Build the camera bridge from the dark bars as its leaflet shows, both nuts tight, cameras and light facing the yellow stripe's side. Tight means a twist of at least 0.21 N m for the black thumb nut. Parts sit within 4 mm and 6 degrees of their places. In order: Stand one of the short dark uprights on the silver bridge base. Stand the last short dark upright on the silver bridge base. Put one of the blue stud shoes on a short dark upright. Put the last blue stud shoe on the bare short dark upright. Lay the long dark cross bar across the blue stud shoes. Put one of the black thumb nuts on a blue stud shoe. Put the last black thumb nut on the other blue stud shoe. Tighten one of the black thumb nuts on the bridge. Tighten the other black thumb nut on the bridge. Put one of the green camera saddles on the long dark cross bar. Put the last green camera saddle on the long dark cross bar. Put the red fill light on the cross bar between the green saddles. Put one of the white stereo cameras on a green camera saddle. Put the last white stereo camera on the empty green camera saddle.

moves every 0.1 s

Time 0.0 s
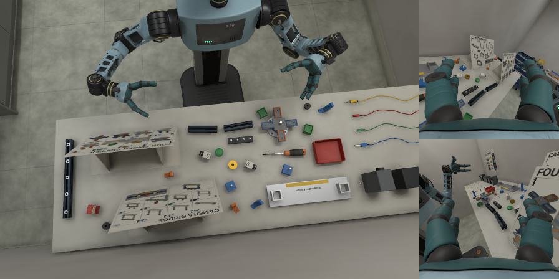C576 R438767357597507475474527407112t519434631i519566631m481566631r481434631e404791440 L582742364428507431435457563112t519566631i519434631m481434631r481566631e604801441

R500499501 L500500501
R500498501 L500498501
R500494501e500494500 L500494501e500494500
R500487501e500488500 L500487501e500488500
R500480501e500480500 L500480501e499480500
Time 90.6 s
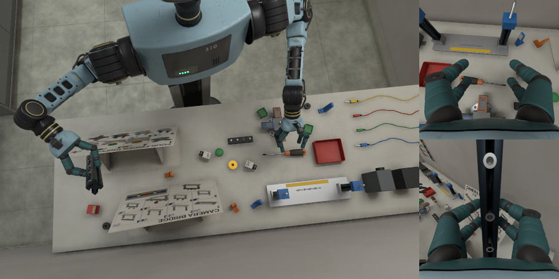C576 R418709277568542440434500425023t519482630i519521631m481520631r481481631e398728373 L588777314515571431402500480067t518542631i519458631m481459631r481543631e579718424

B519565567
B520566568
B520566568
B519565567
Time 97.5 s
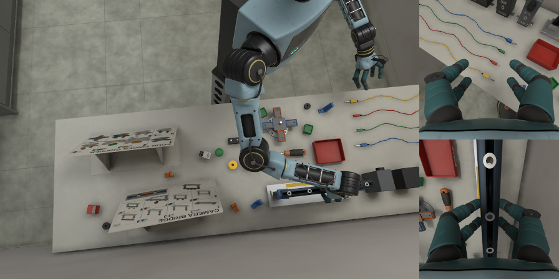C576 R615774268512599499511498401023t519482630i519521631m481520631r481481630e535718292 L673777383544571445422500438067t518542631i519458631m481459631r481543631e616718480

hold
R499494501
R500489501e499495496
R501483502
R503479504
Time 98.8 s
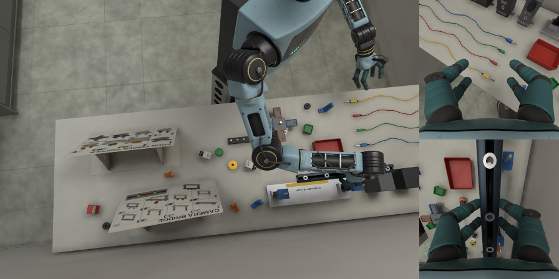C576 R627758282513599499511498401023t519482630i519521631m481520631r481481630e545715293 L673777383544571445422500438067t518542631i519458631m481459631r481543631e616718480

R515484519
hold
hold
hold
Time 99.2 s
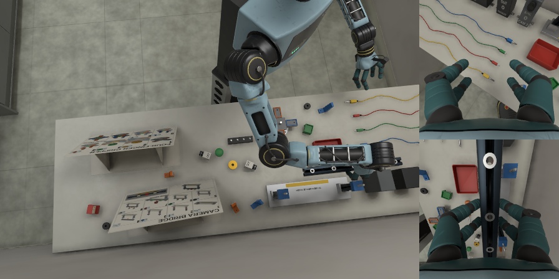C576 R632755287513599499511498401023t519482630i519521631m481520631r481481630e550714295 L673777383544571445422500438067t518542631i519458631m481459631r481543631e616718480

hold
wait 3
R498499500
hold
hold
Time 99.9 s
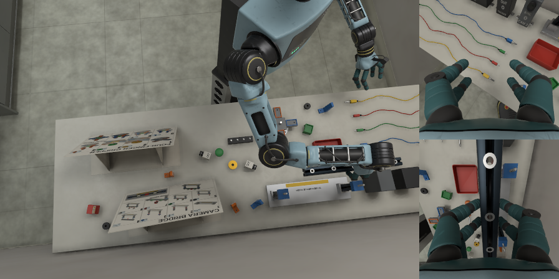C576 R632755287513599499511498401023t519482630i519521631m481520631r481481630e549714295 L673777383544571445422500438067t518542631i519458631m481459631r481543631e616718480

R492504493
R485510486
R480515479
R477517477
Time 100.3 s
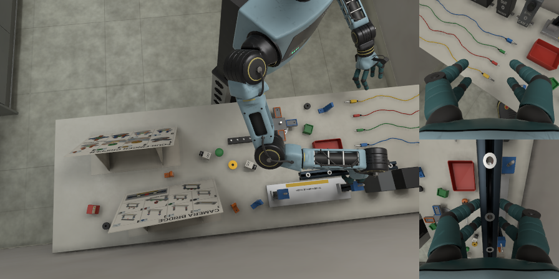C576 R628758282513599499511498401023t519482630i519521631m481520631r481481630e546715294 L673777383544571445422500438067t518542631i519458631m481459631r481543631e616718480

R477517476
R477517476
R477517476e481500493
R477517476e481500493
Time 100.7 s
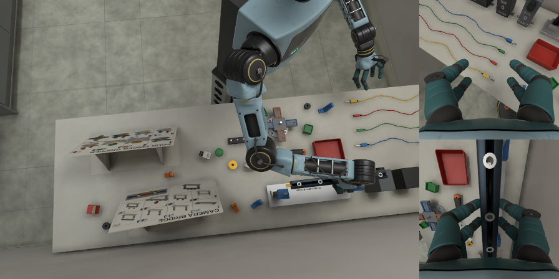C576 R621764275513599499511498401023t519482630i519521631m481520631r481481630e540716292 L673777383544571445422500438067t518542631i519458631m481459631r481543631e616718480

R477517477e483500494
R479516479e485501496
R485514485499501500500e490501498
R490513491
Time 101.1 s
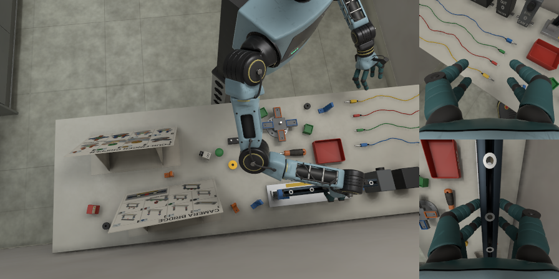C576 R615770268513599499511498401023t519482630i519521631m481520631r481481630e535717291 L673777383544571445422500438067t518542631i519458631m481459631r481543631e616718480

R495511497
R498510499
R499509500
R499508501
